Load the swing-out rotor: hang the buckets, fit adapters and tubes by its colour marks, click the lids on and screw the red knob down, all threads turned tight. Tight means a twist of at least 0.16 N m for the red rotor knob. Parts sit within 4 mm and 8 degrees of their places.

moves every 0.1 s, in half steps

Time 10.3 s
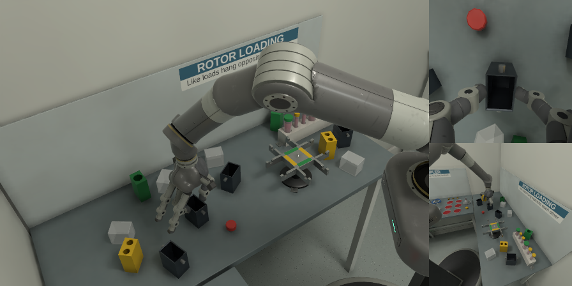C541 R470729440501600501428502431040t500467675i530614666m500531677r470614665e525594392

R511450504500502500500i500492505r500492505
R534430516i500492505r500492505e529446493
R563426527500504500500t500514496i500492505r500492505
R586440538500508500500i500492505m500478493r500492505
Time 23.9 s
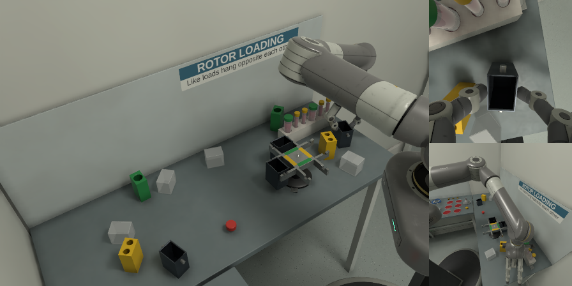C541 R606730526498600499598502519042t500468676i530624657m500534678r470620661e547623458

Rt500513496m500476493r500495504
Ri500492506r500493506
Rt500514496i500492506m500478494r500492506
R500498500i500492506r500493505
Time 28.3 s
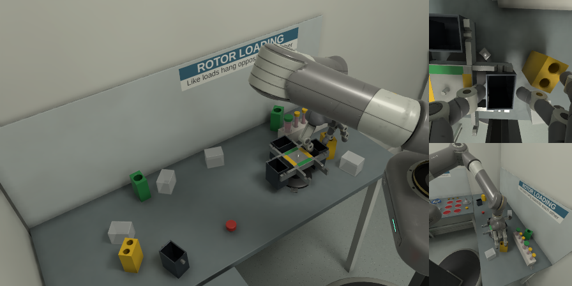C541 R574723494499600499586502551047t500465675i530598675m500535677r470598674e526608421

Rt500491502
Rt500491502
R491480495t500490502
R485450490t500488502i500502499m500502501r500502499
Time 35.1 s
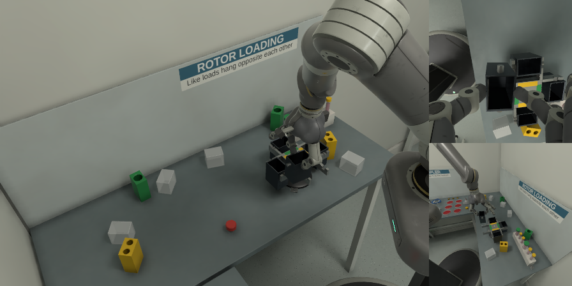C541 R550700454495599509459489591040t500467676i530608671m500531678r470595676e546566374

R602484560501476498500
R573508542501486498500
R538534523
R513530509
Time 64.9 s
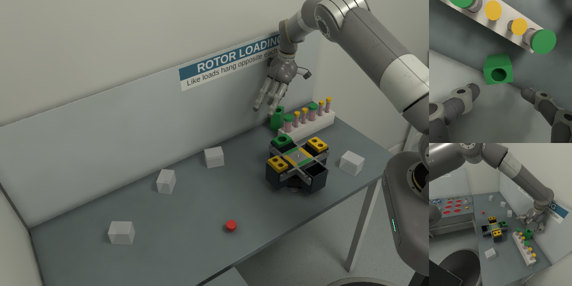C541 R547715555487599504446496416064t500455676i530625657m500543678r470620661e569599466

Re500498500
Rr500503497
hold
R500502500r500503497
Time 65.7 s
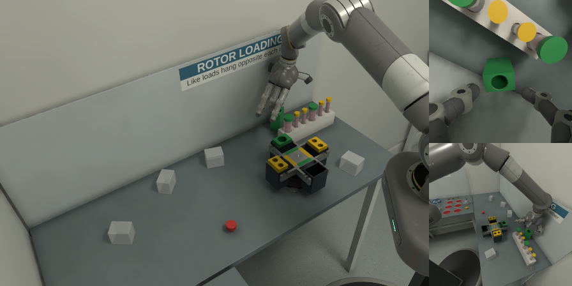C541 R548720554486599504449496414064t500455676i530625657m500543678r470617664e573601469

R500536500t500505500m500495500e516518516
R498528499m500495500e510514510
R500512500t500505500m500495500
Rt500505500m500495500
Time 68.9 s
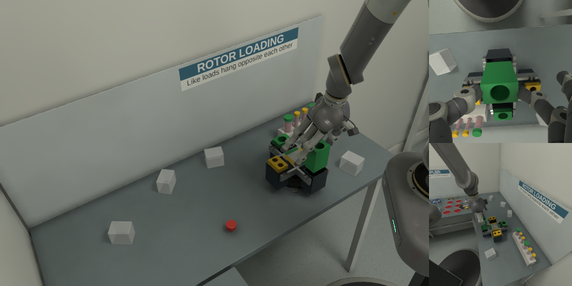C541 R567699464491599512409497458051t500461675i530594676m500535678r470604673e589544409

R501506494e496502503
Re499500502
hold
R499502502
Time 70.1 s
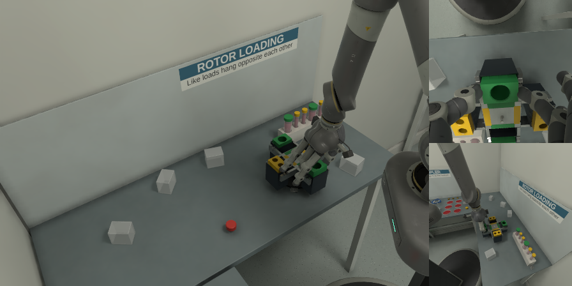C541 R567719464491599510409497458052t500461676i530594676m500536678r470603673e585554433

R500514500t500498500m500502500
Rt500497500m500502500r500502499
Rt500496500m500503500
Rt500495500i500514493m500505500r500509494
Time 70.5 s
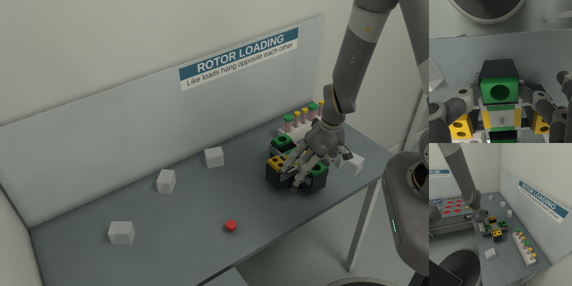C541 R567720464491599511409496458057t500458676i530594676m500539678r470605672e586555436

Ri500517491m500504500r500514490
R502498501t500498500i500517490r500511492
R501478507i500516489r500508494
R496456520500504500500t500503500i500516488m500497500r500509492
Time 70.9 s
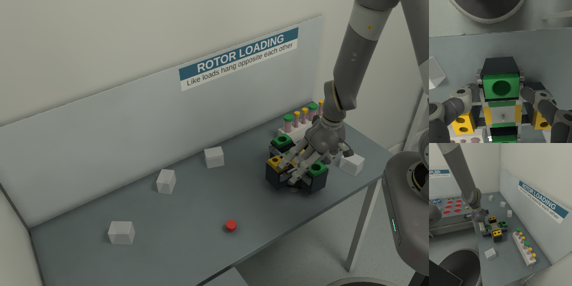C541 R567716465491599511409496458064t500455675i530616664m500542678r470618663e586554433

R487460552498524499500t500511500m500490500
R482476588495544497500t500504500i500505496m500494499r500505496
R479488609493562496500i500502498m500498500r500504496
R480492612492574498500t500505500m500496500
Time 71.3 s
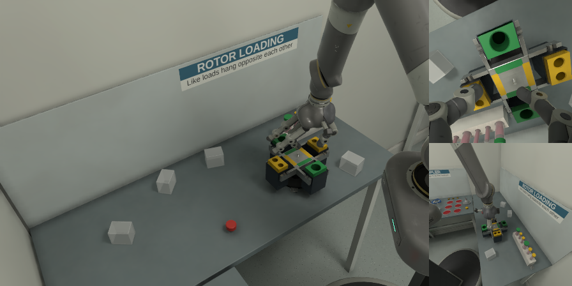C541 R563711485496600509400496495053t500460676i530624658m500536678r470623659e572556427

R480492608494578499500t500505500i500501499
R480494608495580502500
R479494609494580503500i500499501m500495499
R480494608494578503500t500508498i500494505m500487497r500495504
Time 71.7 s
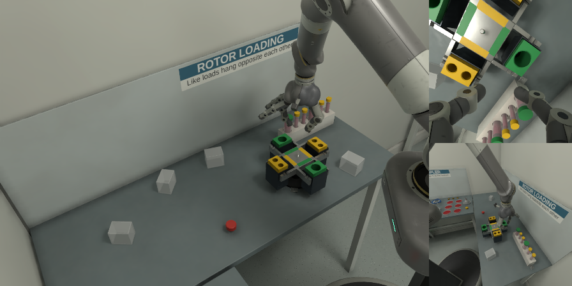C541 R559710506499600505412497548044t500465676i530625657m500532678r470624657e557570433

R481492606495574504500t500502500i500499501m500497500r500500501
R480492603497564505500t500500501i500501499m500503501r500501499
R485494585500542504500
R491496563501520503500m500505501e495540529
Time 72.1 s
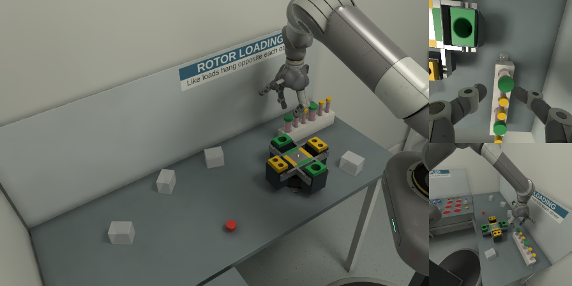C541 R555708529498600502445498583041t500466676i530624657m500530678r470624657e551585443

R493498533
R497500510
R500498500502500501500
R500498500
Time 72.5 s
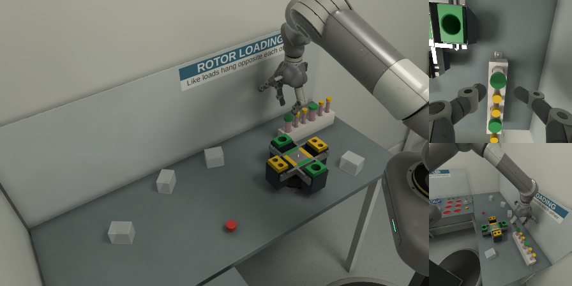C541 R554708532498600502446497584043t500466676i530624657m500532678r470625657e551588446

R500502500
R503516499
R505532498
R504542497
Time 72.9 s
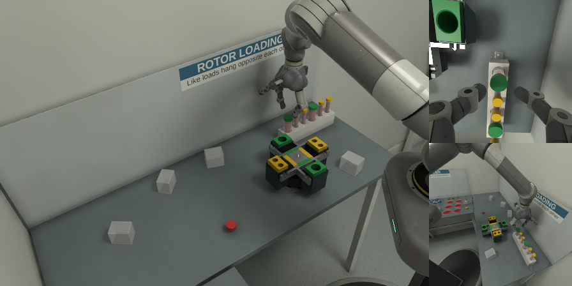C541 R555713532498600502446497584043t500466676i530624657m500532678r470625657e551590447

R501544498502500501500t500504500m500496500
R501538498t500506500m500495500
R503528499m500495500
R500514500t500506500m500495500
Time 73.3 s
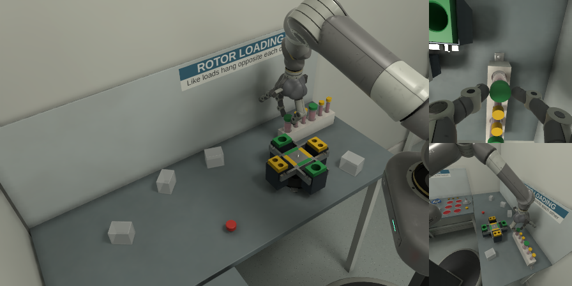C541 R555720532497600503446496584034t500470676i530624657m500528678r470625657e550594449

Rt500506500m500495500
Rt500503500m500499500
Rt500504498i500499501m500494498r500499502
Rt500507497i500493506m500488496r500495504
Rt500510496m500483494r500493506
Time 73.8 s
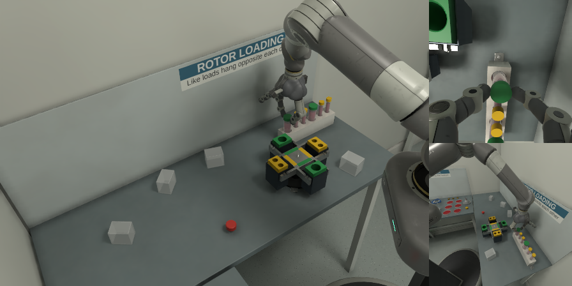C541 R555720532497600503446496584030t500473676i530624657m500526678r470624657e550594449

R500496500t500509497i500492506m500484495r500492506
R500476500t500510497i500492506r500492506
R501448498i500492506r500492506
R499416490i500492505r500492505
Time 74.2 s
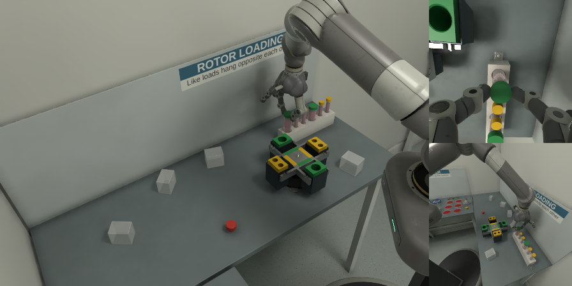C541 R555717532498600503446496584028t500474676i530614665m500525678r470615664e551591448

R494398478i500492505r500492505e503442454
R481412447i500492505r500492505
R469440410i500492505r500492505
R464456394t500509497i500492505r500492504
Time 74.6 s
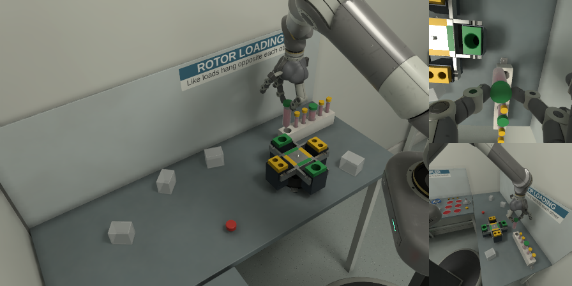C541 R551697520497600504446495584028t500474676i530604672m500525678r470605671e551576433

R464462394i500493503r500492504
R474472415i500496502r500492504
R482480440
R489490469i500497501e495492472
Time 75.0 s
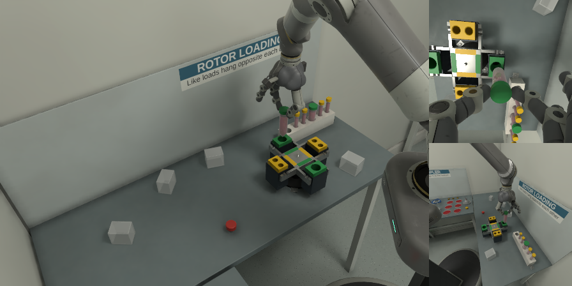C541 R545690502497600504446495584028t500474676i530597675m500525678r470595676e552566417

Re491502491
hold
R500500500498500499500
hold
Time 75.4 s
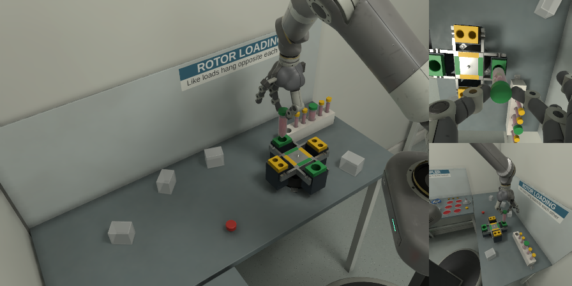C541 R545690500498600503446496584028t500474676i530594676m500525678r470594676e551566416

hold
R500500500
hold
hold
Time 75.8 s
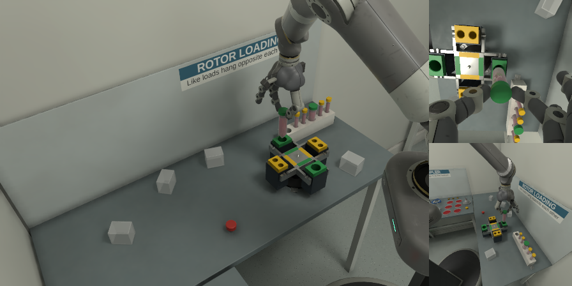C541 R545690500498600503446497584028t500474676i530594676m500525678r470594676e551566416

R501500498502500501500
R501504498
R503516499502500501500
R502530501
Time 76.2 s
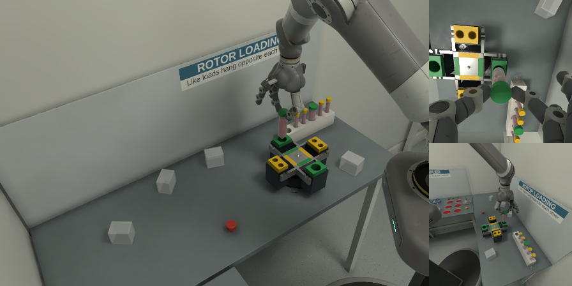C541 R545691500497600504446495584028t500474676i530594676m500525678r470594676e551566416

R500544500
R498556499
R500564500
R500564500t500508498m500487496
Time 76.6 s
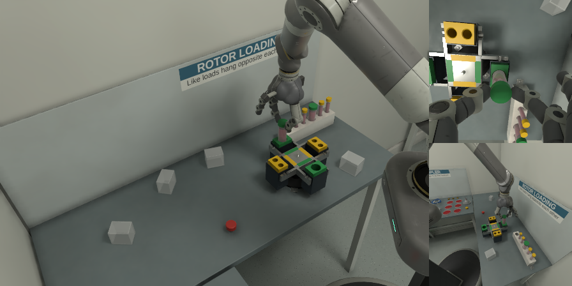C541 R545703500497600504446496584028t500474676i530594676m500525678r470594676e547572421

R500550500t500503499m500494498
R500534500t500499500m500501500
R501518498t500498500m500502500
R501506498t500497500m500503500
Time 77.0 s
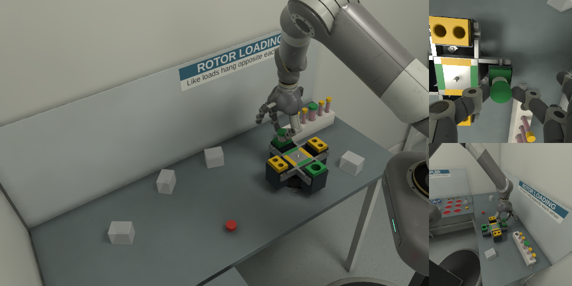C541 R545712500497600504446495584032t500472676i530594676m500527678r470594676e546576425

Rt500496500m500504500
Rt500495500i500513494m500504500r500513494
Ri500520489r500520489
Ri500523486r500523486
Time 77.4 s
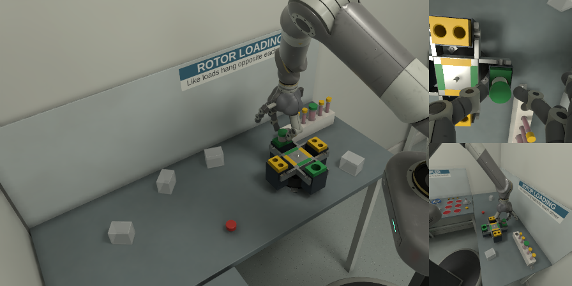C541 R545712500497600504446495584040t500468676i530604672m500531678r470604672e546576425

R501490503r500518487
R507468508i500512491r500512491
R522458526t500505500i500508493m500495500r500508493e513486500
R547470555e518502530
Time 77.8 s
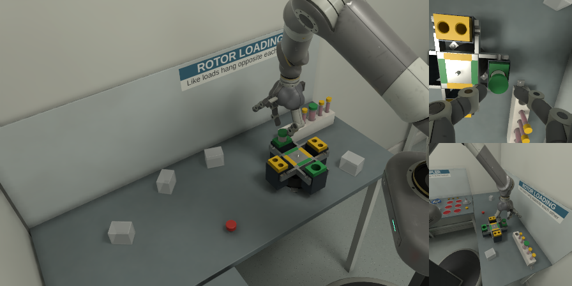C541 R546708502497600504446495584041t500467676i530621660m500532678r470622659e547574424

R566488579t500505500m500495500r500502498
R576498590t500503499i500501499m500496499r500500499
R577500588t500502500m500498500r500501500
R576500587t500501500m500499500
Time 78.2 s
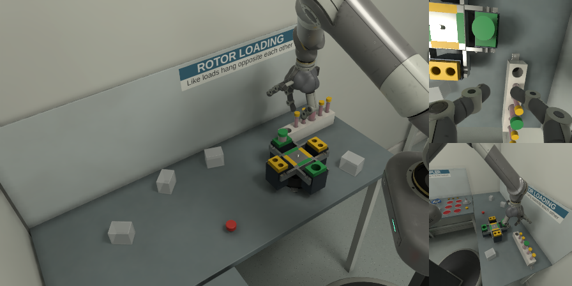C541 R561705519497600504446496584031t500472676i530624657m500526678r470624657e554578439

R573498588501500498500
R575500589e536540568
R574500586500500500500e539544567
R575500584
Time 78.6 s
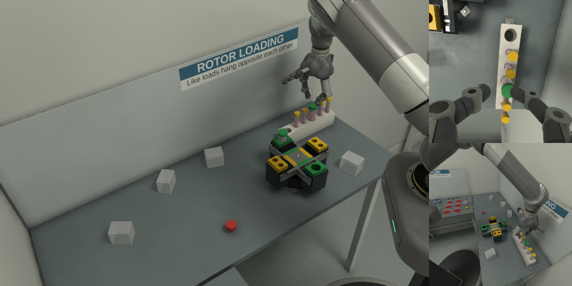C541 R580705541498600503446497584030t500472676i530624657m500525678r470625656e563587455

R566504575
R546516553
R523520529
R508510511
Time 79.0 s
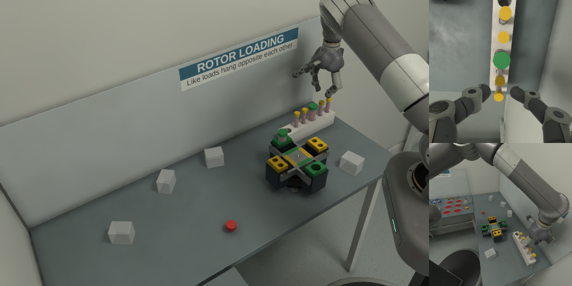C541 R590708553498600502446497584030t500472676i530624657m500525678r470625656e571595465

hold
R500498500
hold
R500506500
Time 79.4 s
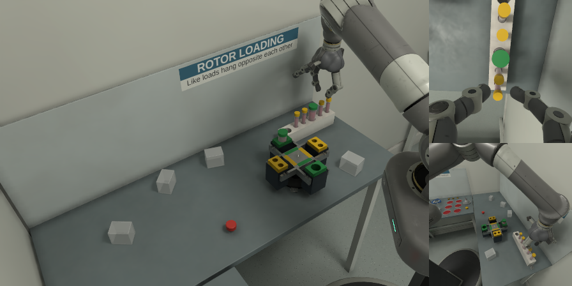C541 R591708554498600503446496584030t500472676i530624657m500525678r470625656e571595465

R501522498
R501536498
R500544500
R498544499t500505500m500495500
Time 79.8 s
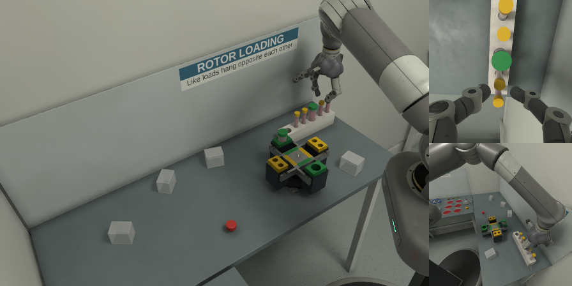C541 R591714554498600503446496584030t500472676i530624657m500525678r470625656e571599467

R499534497
R501522498t500505500m500495500
R500510500t500505500m500495500
Rt500505500m500495500
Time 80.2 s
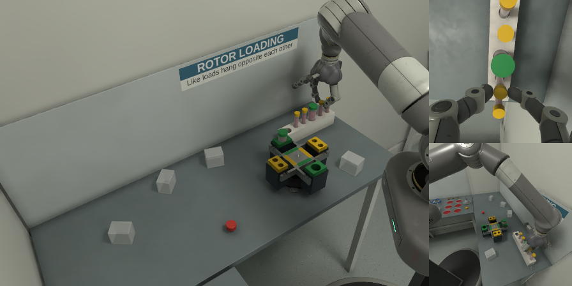C541 R591720553498600503446496584019t500477676i530624657m500520678r470625656e571602468

Rt500505500m500495500
Rt500502499i500499501m500495498r500499502
Rt500505498i500494505m500490496r500494505
Rt500508496i500493506m500485493r500493506
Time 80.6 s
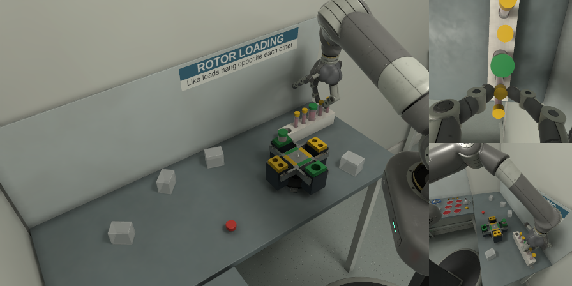C541 R591720553498600503446496584017t500479676i530623658m500519678r470624657e571601468

Rt500509496i500492506m500486494r500490508
Rt500510496i500492506m500485494r500493506
R500488500i500492506m500486495r500495503
R500464500i500492505r500497502e494484490
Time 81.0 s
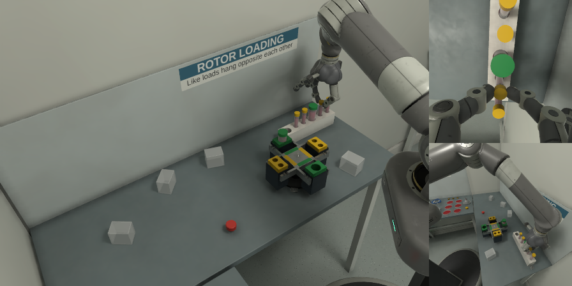C541 R591720553498600503446496584015t500479675i530613666m500518677r470610669e571601468

R498436495i500492505r500497502
R496408486i500492505r500494504
R490404465i500492505r500496503
R478430427i500492505
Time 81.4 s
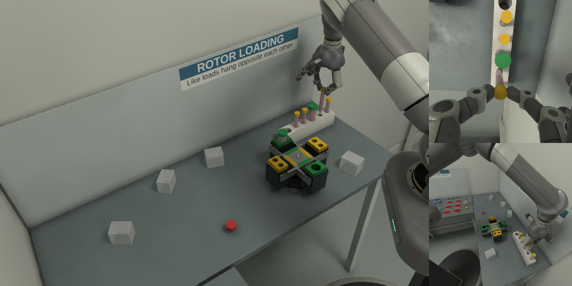C541 R590702550498600504446495584015t500479675i530604672m500518678r470606672e570589461

R465458397i500492504e464424419
R460468385r500502498e464430412
R461472383
R464472382i500497501
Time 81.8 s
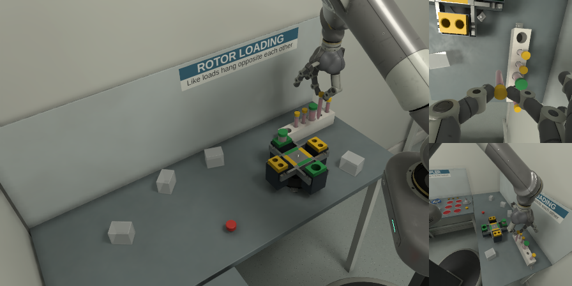C541 R582694529497600504446495584015t500479675i530597676m500518678r470605672e563572442

R463474384r500496502
R464474387r500493504
R470482401e498458419
R479500429
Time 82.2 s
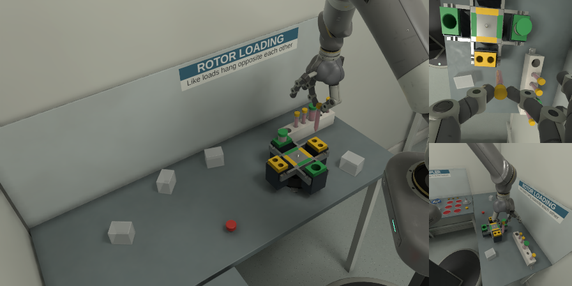C541 R574688502497600505446495584015t500479675i530594676m500518678r470601674e563559421

R485512460r500497501
R494508485
Rr500498501
R501500498498500499500r500496501
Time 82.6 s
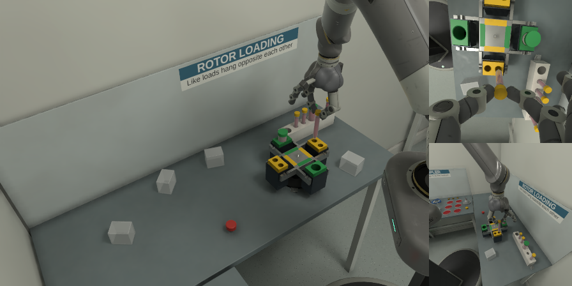C541 R572690497498600504446496584015t500479675i530594676m500518678r470598675e563558418

hold
R499506502
R500520500
R501538498
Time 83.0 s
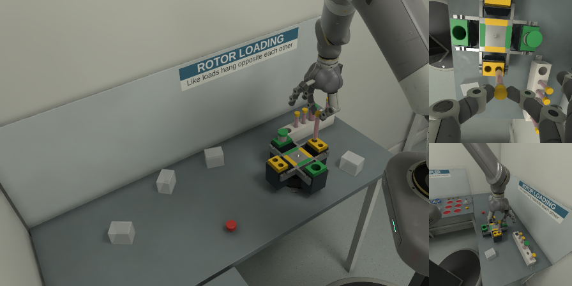C541 R572692496498600503446497584015t500479675i530594676m500518678r470594676e562559419

R500554500
R502564501
R502564501
R501558498502500501500t500506498m500491497
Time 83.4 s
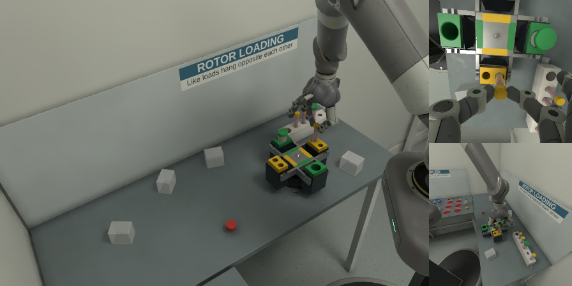C541 R572705497499600503446497584015t500479675i530594676m500518678r470594676e558565427

R499544497t500501500m500498500
R500528500t500499500m500501500
R500512500t500497500m500502500
Rt500496499m500503499
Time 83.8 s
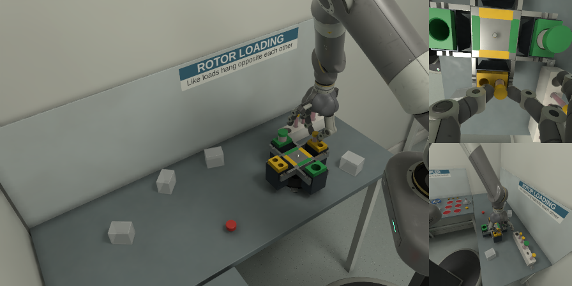C541 R572712497498600503446496584019t500478676i530594676m500520678r470594676e557569431

Rt500496500m500504500
Ri500506497m500504500r500506498
Ri500516491r500515492
R500490500t500498500i500517491m500502500r500517491
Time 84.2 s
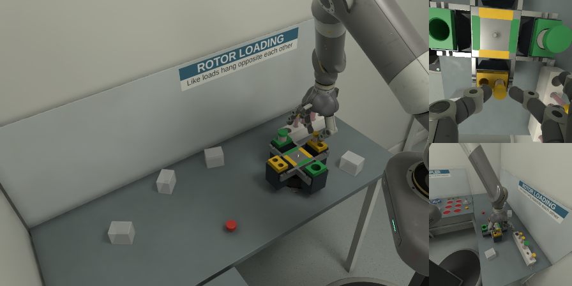C541 R572712496498600503446496584026t500474676i530600674m500524678r470600674e558568431

R498464504i500516490m500502500r500516490e503486479
R497442519i500514491r500514490e504482477
R490440552i500512491r500513490e500496496
R484458584i500509493e493522526
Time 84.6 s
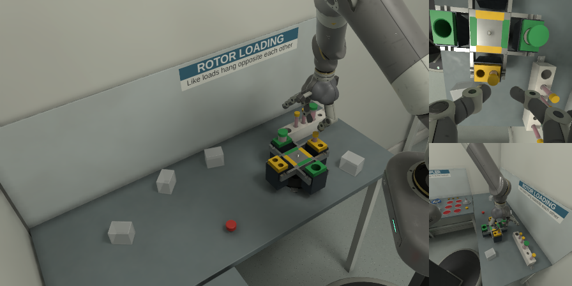C541 R571701502498600504446496584029t500473676i530620661m500525678r470619662e558566428

R480496603i500504496e485550556
R476524610i500505496r500502498e485570574
R477534608r500501499e489578578
R480532599r500501499
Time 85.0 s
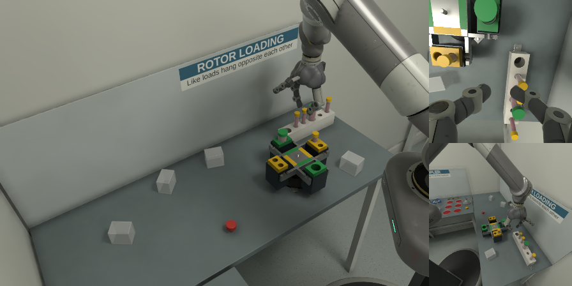C541 R566704525499600502446497584029t500473675i530623658m500526678r470624657e555580442

R486526576i500501499
R490518552502500501500
R495508522
R497502505
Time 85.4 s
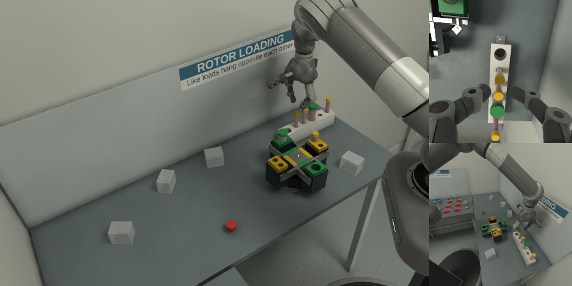C541 R564708537499600502446498584029t500473675i530625657m500526678r470624657e555589451

hold
hold
R500518500
R499536497
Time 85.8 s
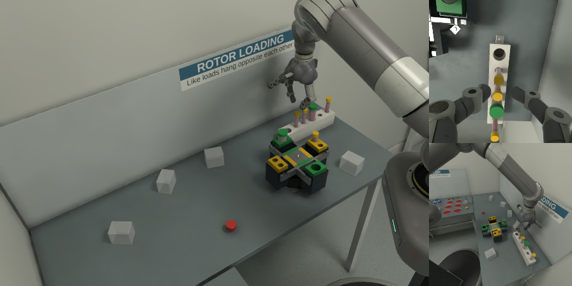C541 R564708537498600503446497584029t500473675i530624657m500526678r470624657e555590451

R499544497
R500544500t500503500m500496500
R500538500t500504500m500495500
R500526500
